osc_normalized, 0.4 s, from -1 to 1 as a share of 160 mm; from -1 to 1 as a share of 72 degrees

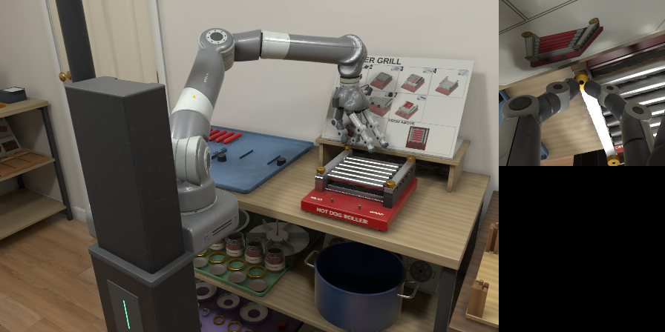R 644 -151 140, 6 1 -100, -32 -95 -3, 4, tips 0 -15 176, 30 122 160, 0 13 178, -30 124 157. Base. Camera -592 -725 620, 72 58 -39, 61 -79 -5

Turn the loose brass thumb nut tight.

[0.001, 0.001, -0.053, -0.002, 0.002, 0.017, 0.93, 0.000, 0.000, 0.000, 0.000, 0.000, 0.000, 0.000, 0.000, 0.000, 0.000, 0.000, 0.000, 0.000, 0.000, 0.000]
